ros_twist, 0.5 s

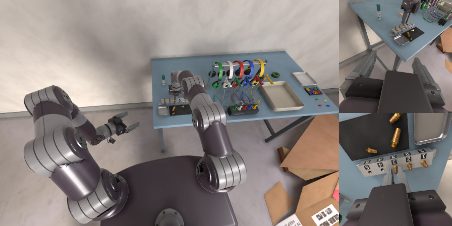R 629 -167 60, 10 0 -99, 10 99 1, 14. L 444 137 148, 56 -69 -45, -79 -62 -3, 94. Camera 12 -12 842, 53 -10 -84, -18 -98 0

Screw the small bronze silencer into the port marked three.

right_twist: {linear: {x: 0.001, y: 0.000, z: 0.000}, angular: {x: 0.17, y: 0.00, z: -1.67}}
right_gripper: {position: 0.000}
left_twist: {linear: {x: 0.000, y: 0.000, z: 0.000}, angular: {x: 0.00, y: 0.00, z: 0.00}}
left_gripper: {position: 0.094}
